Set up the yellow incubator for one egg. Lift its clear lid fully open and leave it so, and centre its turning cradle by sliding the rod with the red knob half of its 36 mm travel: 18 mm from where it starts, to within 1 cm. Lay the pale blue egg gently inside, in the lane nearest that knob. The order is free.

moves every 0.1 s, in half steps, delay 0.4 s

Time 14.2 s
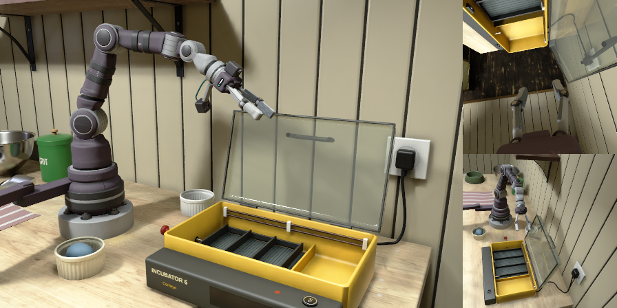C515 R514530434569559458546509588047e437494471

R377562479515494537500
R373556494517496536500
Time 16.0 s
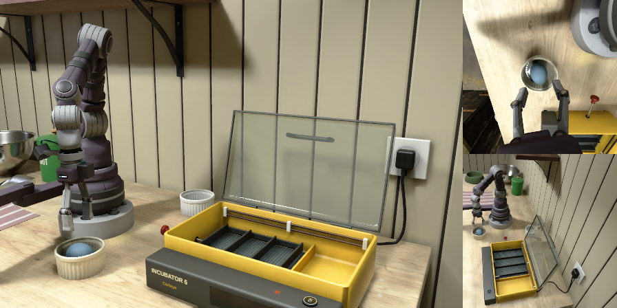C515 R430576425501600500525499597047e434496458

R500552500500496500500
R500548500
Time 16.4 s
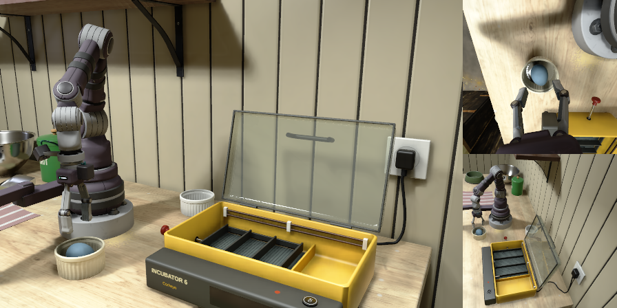C515 R430577425500600500525500597047e434496457

R500528500
R500522500
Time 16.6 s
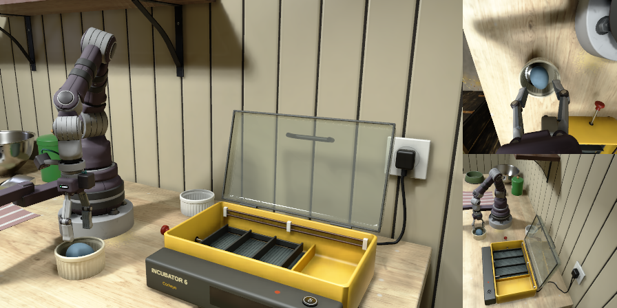C515 R429582425500600500524500597047e437498454

R500514500
hold
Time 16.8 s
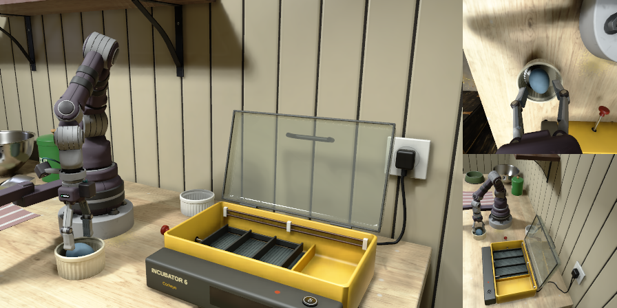C515 R429586425500600500523500597047e438501451

hold
hold
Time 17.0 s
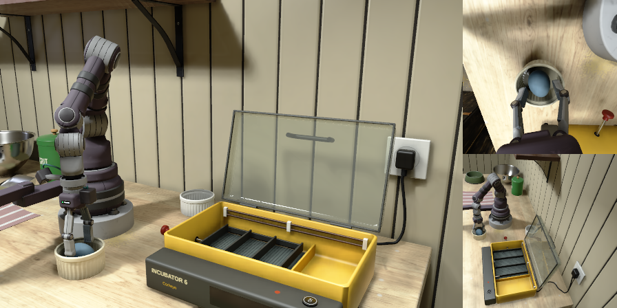C515 R430589425500600500523500597047e439502449

R500500500500500500492
hold
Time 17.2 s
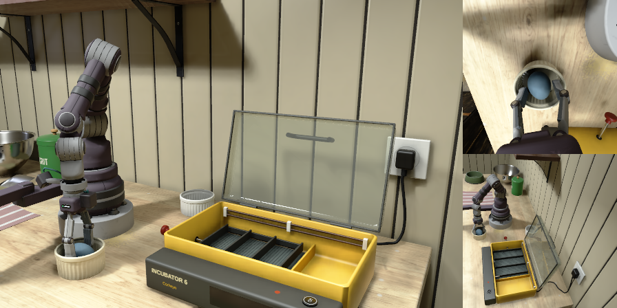C515 R430590425500600500523500597047e440503448

hold
hold
hold
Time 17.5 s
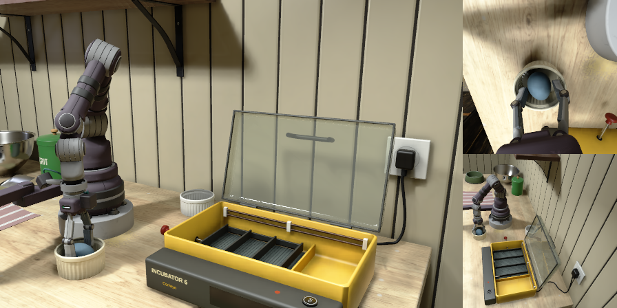C515 R430590425500600500523500597047e440504448

hold
R500500500500500500495
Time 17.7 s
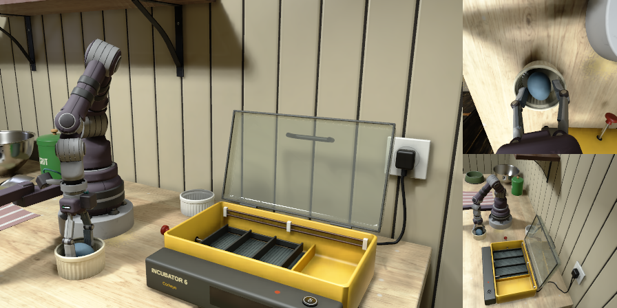C515 R430590425500600500523500597045e440504448

hold
hold
R500482500
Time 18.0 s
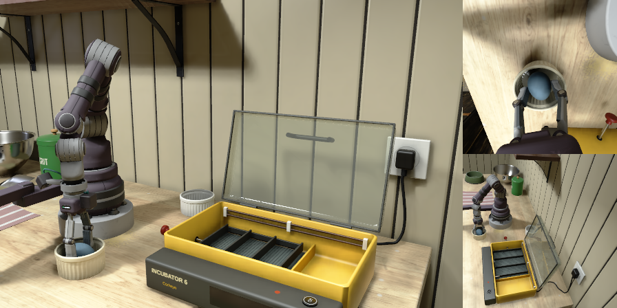C515 R430590425500600500523500597042e440504448

R500462500
R500432500
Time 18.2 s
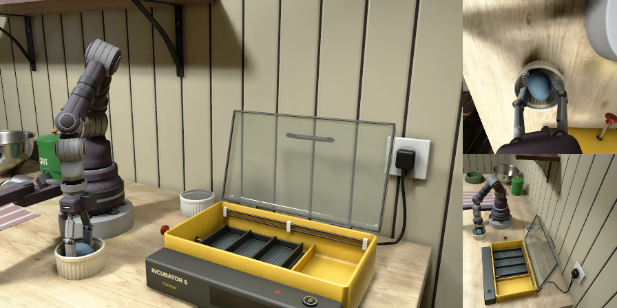C515 R430590425500600500523500597042e440504448

R500418500
R500436500
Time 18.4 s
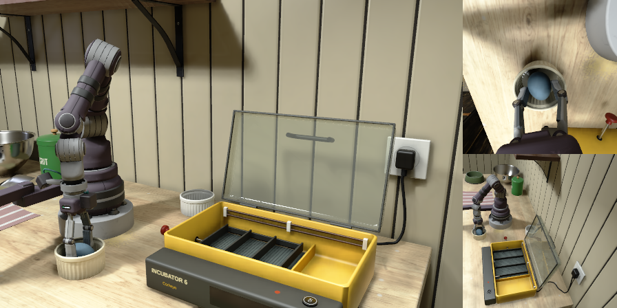C515 R430590425500600500523500597042e440504448

R500466500
hold
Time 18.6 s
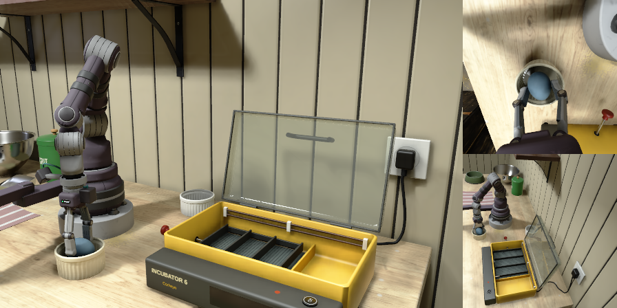C515 R430586425500600500523500597042e439502450

hold
hold
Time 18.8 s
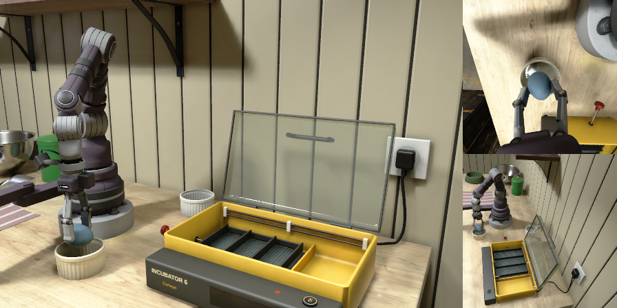C515 R430579425500600500523500597042e436498455

R533488486480484494500
R567476473460468490500
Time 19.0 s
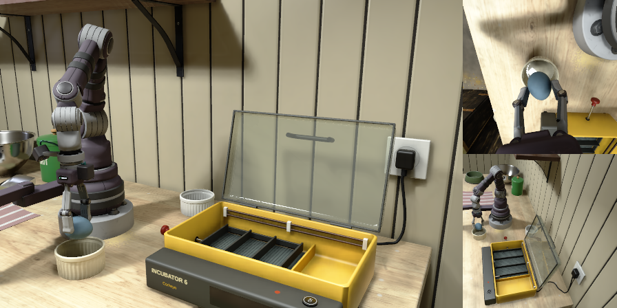C515 R430577425500600500523500597042e434496458

R593468462444454485500
R600464459441450484500
R602464458439448483500
